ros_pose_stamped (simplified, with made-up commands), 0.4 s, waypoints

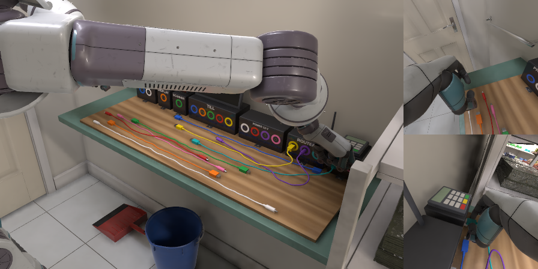R 766 -558 55, 29 -4 -96, -6 -100 3, 1, tips 22 43 132, 27 74 135, 9 56 79. L 557 331 150, 28 4 -96, 9 -100 -2, 11, tips 24 -36 133, 26 -81 135, 8 -54 93. Base. Camera -223 -839 730, 66 55 -51, 64 -77 0
right_pose: {position: {x: 0.7662, y: -0.5584, z: 0.0549}, orientation: {x: 0.989, y: -0.026, z: 0.147, w: 0.019}}
right_gripper: {position: 0.0013}
right_thumb: {thumb_x: 0.0221, thumb_y: 0.0428, thumb_z: 0.1324}
right_index: {index_x: 0.0271, index_y: 0.0736, index_z: 0.1351}
right_middle: {middle_x: 0.0088, middle_y: 0.0555, middle_z: 0.0789}
left_pose: {position: {x: 0.5571, y: 0.3305, z: 0.1496}, orientation: {x: -0.989, y: -0.043, z: -0.142, w: 0.015}}
left_gripper: {position: 0.0113}
left_thumb: {thumb_x: 0.0241, thumb_y: -0.0359, thumb_z: 0.1333}
left_index: {index_x: 0.0264, index_y: -0.0806, index_z: 0.1352}
left_middle: {middle_x: 0.0084, middle_y: -0.0544, middle_z: 0.0927}
base: {forward: 0.0000, left: 0.0000, turn_left: 0.000}

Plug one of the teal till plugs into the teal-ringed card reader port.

right_pose: {position: {x: 0.7721, y: -0.5572, z: 0.0545}, orientation: {x: 0.989, y: -0.026, z: 0.147, w: 0.018}}
right_gripper: {position: 0.0000}
right_thumb: {thumb_x: 0.0286, thumb_y: 0.0670, thumb_z: 0.1196}
right_index: {index_x: 0.0319, index_y: 0.0502, index_z: 0.1195}
right_middle: {middle_x: 0.0087, middle_y: 0.0555, middle_z: 0.0790}
left_pose: {position: {x: 0.5583, y: 0.3304, z: 0.1491}, orientation: {x: -0.989, y: -0.044, z: -0.141, w: 0.014}}
left_gripper: {position: 0.0110}
left_thumb: {thumb_x: 0.0243, thumb_y: -0.0364, thumb_z: 0.1325}
left_index: {index_x: 0.0264, index_y: -0.0807, index_z: 0.1353}
left_middle: {middle_x: 0.0084, middle_y: -0.0545, middle_z: 0.0928}
base: {forward: 0.0001, left: 0.0000, turn_left: 0.000}
